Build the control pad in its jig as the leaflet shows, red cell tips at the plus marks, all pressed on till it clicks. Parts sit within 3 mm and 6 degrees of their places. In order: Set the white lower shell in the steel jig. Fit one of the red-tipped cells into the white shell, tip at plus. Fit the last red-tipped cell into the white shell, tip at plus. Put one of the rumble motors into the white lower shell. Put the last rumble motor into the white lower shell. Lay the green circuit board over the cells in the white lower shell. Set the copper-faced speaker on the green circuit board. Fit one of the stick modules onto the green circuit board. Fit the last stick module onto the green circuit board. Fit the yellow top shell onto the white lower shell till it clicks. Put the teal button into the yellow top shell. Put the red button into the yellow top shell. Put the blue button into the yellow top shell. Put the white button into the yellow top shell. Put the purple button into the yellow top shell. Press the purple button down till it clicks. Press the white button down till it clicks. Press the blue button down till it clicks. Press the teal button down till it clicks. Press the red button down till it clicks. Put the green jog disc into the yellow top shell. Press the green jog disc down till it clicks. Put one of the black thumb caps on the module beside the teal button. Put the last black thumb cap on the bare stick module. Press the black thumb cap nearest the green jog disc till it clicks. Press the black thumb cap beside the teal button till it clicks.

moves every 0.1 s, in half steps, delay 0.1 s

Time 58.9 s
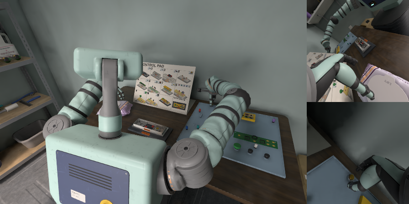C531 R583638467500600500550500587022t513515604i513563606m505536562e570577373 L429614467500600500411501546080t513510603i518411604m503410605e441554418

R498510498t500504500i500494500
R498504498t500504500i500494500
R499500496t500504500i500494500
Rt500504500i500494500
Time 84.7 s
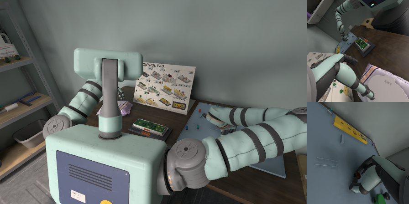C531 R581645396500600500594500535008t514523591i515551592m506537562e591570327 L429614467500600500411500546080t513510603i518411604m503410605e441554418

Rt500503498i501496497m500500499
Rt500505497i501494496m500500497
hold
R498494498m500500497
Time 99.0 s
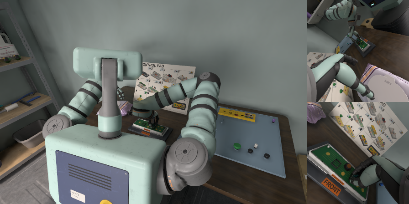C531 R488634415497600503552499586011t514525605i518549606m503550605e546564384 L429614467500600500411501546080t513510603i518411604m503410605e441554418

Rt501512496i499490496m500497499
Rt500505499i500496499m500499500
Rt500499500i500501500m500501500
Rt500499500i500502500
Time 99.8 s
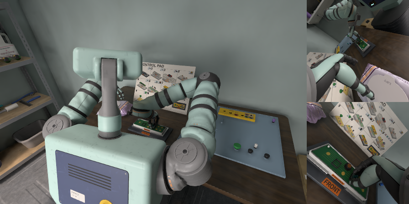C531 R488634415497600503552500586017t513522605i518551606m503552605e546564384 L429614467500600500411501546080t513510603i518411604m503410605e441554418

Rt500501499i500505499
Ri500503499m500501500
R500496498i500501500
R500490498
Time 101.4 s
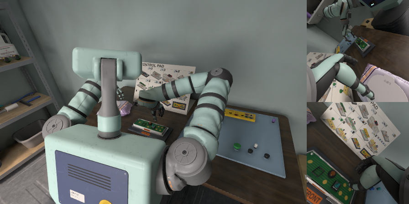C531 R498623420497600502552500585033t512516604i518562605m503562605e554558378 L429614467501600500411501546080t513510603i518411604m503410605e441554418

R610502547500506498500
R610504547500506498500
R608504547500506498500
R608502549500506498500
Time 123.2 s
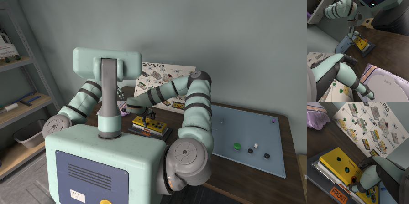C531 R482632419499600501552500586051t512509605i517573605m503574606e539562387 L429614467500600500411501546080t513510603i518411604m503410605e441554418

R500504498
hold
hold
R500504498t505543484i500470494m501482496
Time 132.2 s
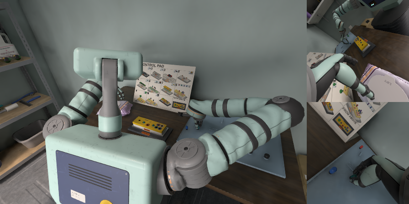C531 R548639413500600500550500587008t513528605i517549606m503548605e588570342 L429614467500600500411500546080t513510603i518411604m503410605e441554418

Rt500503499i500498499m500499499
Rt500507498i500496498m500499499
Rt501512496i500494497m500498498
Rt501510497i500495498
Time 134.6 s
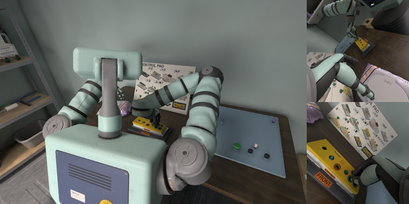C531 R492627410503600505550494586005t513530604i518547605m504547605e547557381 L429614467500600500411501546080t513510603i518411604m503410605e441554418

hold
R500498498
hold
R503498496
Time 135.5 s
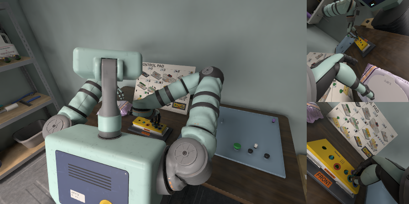C531 R492628410503600505550494586005t513530604i518547605m503547605e547557381 L429614467500600500411501546080t513510603i518411604m503410605e441554418

R500502500494500497500
R500502500496500499500
R500504498
R500510498
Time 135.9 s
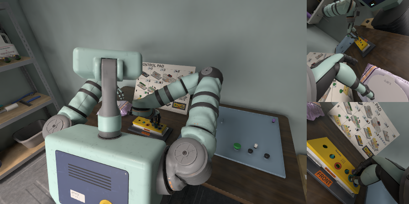C531 R492629410504600502550496587005t513530604i518547605m503547605e547558382 L429614467500600500411501546080t513510603i518411604m503410605e441554418

R500514498
R500508498
hold
R501498496
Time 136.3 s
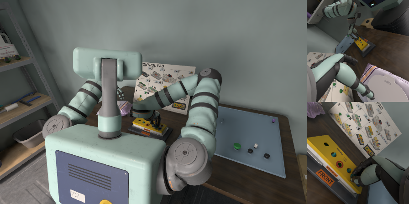C531 R492631410504600502550496587005t513530604i518547605m503547605e546559383 L429614467500600500411501546080t513510603i518411604m503410605e441554418

hold
R500498498t500505499i499497499
Rt500501500i500499500m500499500
R500500498t500499500i500501500m500501500
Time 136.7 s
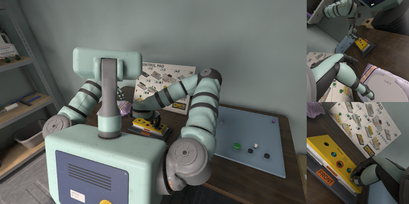C531 R492631410504600502550496587005t513530604i518548605m503547606e546559383 L429614467500600500411501546080t513510603i518411604m503410605e441554418

Rt500499500i500501500m500501500
R500498498t500498500i500502500m500502500
R500492498t500496500i500502500m500502500
R500484498t500493500i500506499m500507499
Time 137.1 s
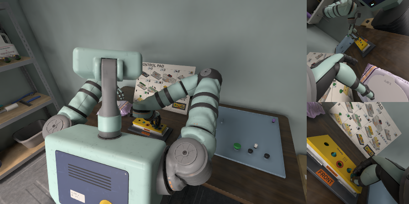C531 R492631410504600502550496587008t513529604i518550606m503549606e546559383 L429614467500600500411501546080t513510603i518411604m503410605e441554418

R500478498t500495500i500505499
R500478498t500498500i500503500m500504500
R500484498
hold
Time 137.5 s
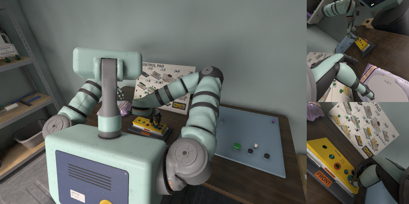C531 R492627410504600502550496587018t513524604i518555605m503555605e547557381 L429614467500600500411501546080t513510603i518411604m503410605e441554418

hold
hold
R500482498t499495500i500506500m500505500
R506468499t499494500m500506500
R537466508e546496475
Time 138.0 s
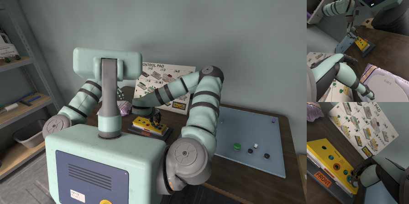C531 R492626410504600502550496587020t513523604i518556605m503556606e547556381 L429614467500600500411501546080t513510603i518411604m503410605e441554418

R574472519
R599486525498500502500t500499500
R611500531
R614506537500500502500
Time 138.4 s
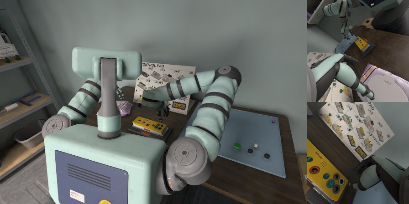C531 R506621414504600501550497587030t512518604i518560605m503561606e561556372 L429614467500600500411501546080t513510603i518411604m503410605e441554418

R613506543
R607506553
R602506562500500500500
R593506571500500502500
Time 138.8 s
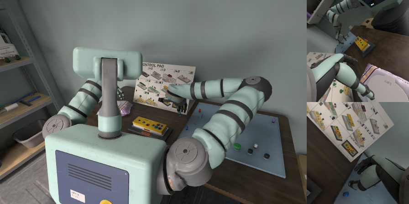C531 R530623424502600501550498587030t512518604i518560605m503561606e576561359 L429614467500600500411501546080t513510603i518411604m503410605e441554418

R587506580
R581508583
R573510578502500500500
R559522565
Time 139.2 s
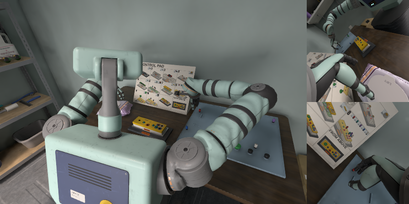C531 R550625441501600500549500587030t512518604i518560605m503561606e579567358 L429614467500600500411500546080t513510603i518411604m503410605e441554418

R541536549502500500500
R518536525
R501530508
R496516501
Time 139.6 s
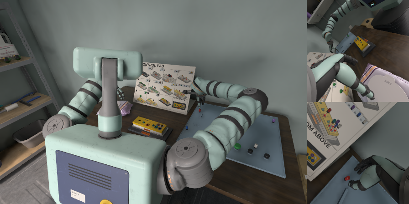C531 R561632452500600500550500587030t512518604i518560605m503561606e577573363 L429614467500600500411500546080t513510603i518411604m503410605e441554418

hold
hold
hold
hold
hold
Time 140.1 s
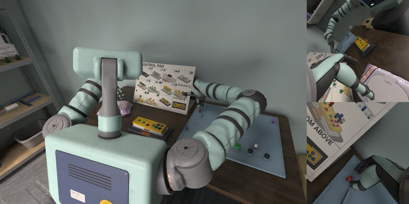C531 R560635453500600500550500587030t512518604i518560605m503561606e577575364 L429614467500600500411501546080t513510603i518411604m503410605e441554418

R496496497
hold
hold
R498496498
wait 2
R498502498t500505500i499495500m500494500
R498510498
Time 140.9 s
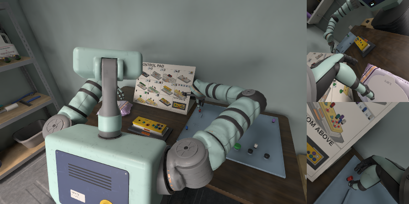C531 R560634453500600500550500587030t512518604i518560605m503561606e577574364 L429614467500600500411501546080t513510603i518411604m503410605e441554418

R498514498t500505500i500494500m500494500
R498514498500500502500t500504500i500494500m500494500
R498510498t500504500i500494500m500494500
R500504498t500504500i500494500m500494500
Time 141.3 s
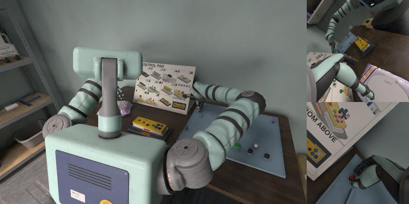C531 R560638453500600500549500587018t513523604i518554606m503554606e577576364 L429614467500600500411501546080t513510603i518411604m503410605e441554418

Rt500504500i500494500m500494500
Rt500504500i500494499m500494499
Rt500504500i500493499m500494499
Rt500503499i500498499m500499499
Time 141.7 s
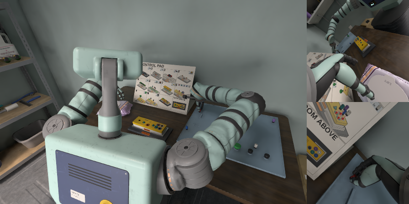C531 R560639453499600500550500587007t513527605i518547606m503547606e577577364 L429614467500600500411501546080t513510603i518411604m503410605e441554418

Rt501508498i500497499m500499499
Rt501512496i499495497m500498498
Ri499494497m501496498
Rt501511496i499492497m501495498
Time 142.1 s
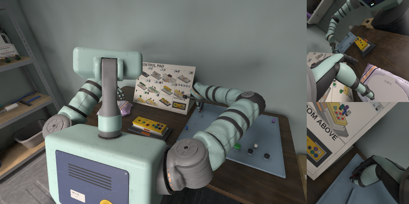C531 R560639453499600500550500587005t513529604i518546605m503546605e577577364 L429614467500600500411501546080t513510603i518411604m503410605e441554418

R498494498t500507498i500494499
R498480498
R495464493
R475452478500500498500i499495498
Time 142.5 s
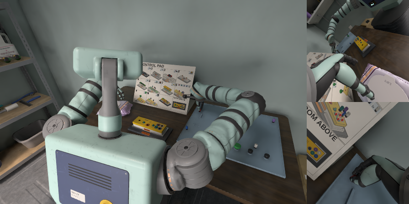C531 R560637453499600500549500587004t513529604i518545606m504546606e577576364 L429614467500600500411501546080t513510603i518411604m503410605e441554418

R449446460
R424458440t501509497
R408474426502500498500t501510497i500494498
R400486422t501511496i500493497
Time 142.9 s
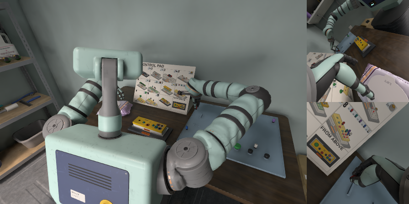C531 R550628445500600501549499587004t513529604i518545606m504546606e578569361 L429614467500600500411501546080t513510603i518411604m503410605e441554418

R396490426500500500500
R389490433500500500500
R383488442502500498500i499494498
R380488452
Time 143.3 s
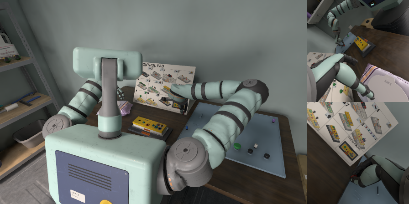C531 R528626429502600503549497587004t513529604i518545605m504546606e574563363 L429614467500600500411500546080t513510603i518411604m503410605e441554418

R377490459500500500500
R375490467500500500500
R377490471502500498500
R386494477
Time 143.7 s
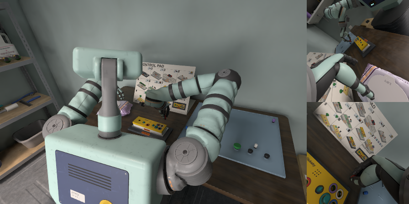C531 R501624420503600504550495587004t513529604i518545606m504546606e556558377 L429614467500600500411500546080t513510603i518411604m503410605e441554418

R402502481
R439514487
R475522492
R494516497
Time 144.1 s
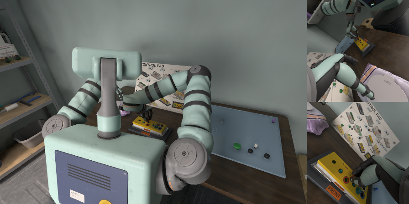C531 R481625416504600505550493587004t513529604i518545606m504546606e537557385 L429614467501600500411501546080t513510603i518411604m503410605e441554418

Re503514505
R500496498502500500500
hold
hold
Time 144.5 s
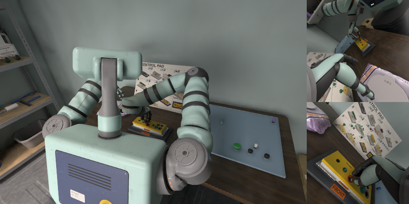C531 R480627416503600506550493587004t513529604i518545606m504546606e535559386 L429614467500600500411501546080t513510603i518411604m503410605e441554418

R502498498
R504500499502500502500
hold
hold
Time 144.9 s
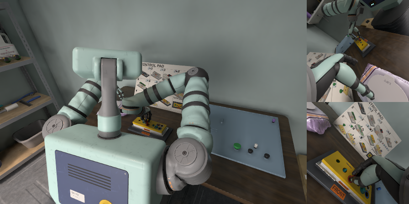C531 R480627416503600506550493587004t513529604i518545606m504546606e536559386 L429614467500600500411501546080t513510603i518411604m503410605e441554418

R500500498
R500504498
R500510498
R500514498
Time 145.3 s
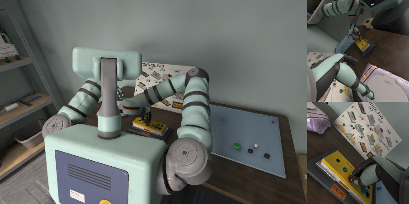C531 R480628416502600507550493587004t513529604i518545606m504546606e536559386 L429614467500600500411501546080t513510603i518411604m503410605e441554418

R500508498
hold
R500498498
hold
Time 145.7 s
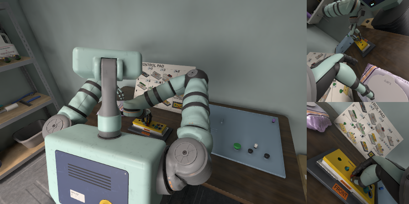C531 R480631416502600507550493586004t513529604i518545606m504546606e536561387 L429614467500600500411501546080t513510603i518411604m503410605e441554418

hold
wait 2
R503498496
hold
hold
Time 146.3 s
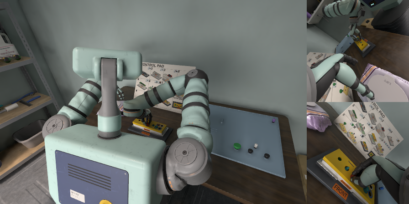C531 R480631416502600507550493587004t513529604i518545606m504546606e536561387 L429614467500600500411501546080t513510603i518411604m503410605e441554418

hold
Rt500505499i499497499m500497499
R500498498t500499500i500499500m500499500
Ri500501500m500501500
Rt500499500i500502500m500502500
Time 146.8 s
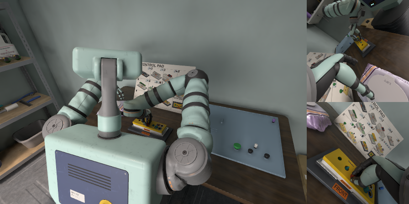C531 R480631416502600507550493586006t513528604i518546606m504546606e536561387 L429614467500600500411501546080t513510603i518411604m503410605e441554418

R500490498t500498500i500503500m500503500
R500482498t500497500i500503500m500503500
R500476498t500495500i500508499m500507499
R500478498t500497500
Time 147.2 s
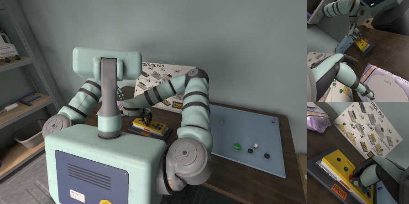C531 R480629416502600507550493587011t513525604i518549606m504550606e536560386 L429614467500600500411501546080t513510603i518411604m503410605e441554418

R502486498t500499500
Rm500501500
hold
hold
R501482496t500494500i499506500m500506500
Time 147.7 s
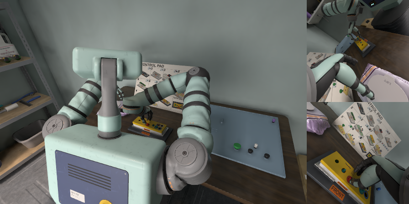C531 R480627417502600507550493586019t513524604i518555605m504555605e537558386 L429614467500600500411501546080t513510603i518411604m503410605e441554418

R507470497
R537468495498500500500e545494482
R572474495498500502500t500498500
R600490493496500501500
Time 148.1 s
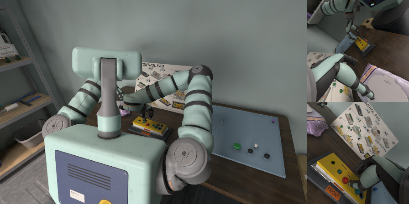C531 R483622416503600506550493587029t513518604i517560605m504560605e541556383 L429614467501600500411501546080t513510603i518411604m503410605e441554418

R614502493496500501500
R617508491496500501500
R617510491496500501500
R612512493496500499500
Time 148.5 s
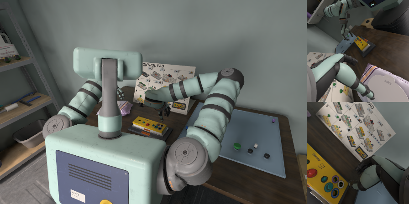C531 R507622415501600503549497587030t513518604i517561605m504561605e563557371 L429614467500600500411501546080t513510603i518411604m503410605e441554418

R604518493496500499500
R584528494
R559538495498500500500
R529538496
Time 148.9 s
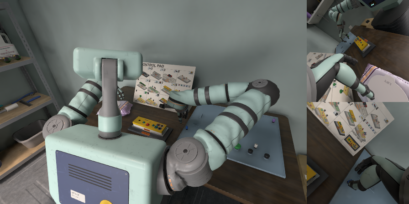C531 R529627414500600500549500587030t513518604i517561605m504561605e579563355 L429614467500600500411501546080t513510603i518411604m503410605e441554418

R508530499
R498514500
hold
R498498498
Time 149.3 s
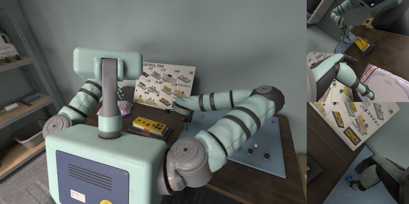C531 R533634414500600500549500587031t513518604i517561605m504561605e582566354 L429614467500600500411501546080t513510603i518411604m503410605e441554418

hold
R498498498t500503500i500499500m500497500
R498504498t500505500i500496500m500495500
R498510498500502500500t500505500m500495500
R498514498t500504500i500497500m500495500
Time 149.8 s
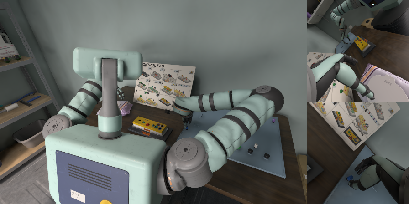C531 R533635414500600500549500587027t513520604i517560605m504558605e581567354 L429614467500600500411501546080t513510603i518411604m503410605e441554418

R500516498t500504500i500496500m500495500
R500510498m500495500
R498504500t500504500i500496500m500495500
R498500500t500504500i500496500m500495500
